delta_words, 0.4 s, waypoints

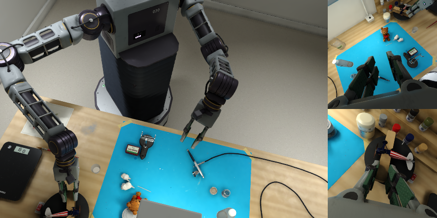R -239 1034 184, 5 81 -58, -99 -5 -14, 26. L 196 830 349, -31 82 -48, -86 -2 52, 33. Camera 1102, 10 87 49, 99 -12 0

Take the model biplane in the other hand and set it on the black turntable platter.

R right 1 tipaway 0 open 26 L right 0
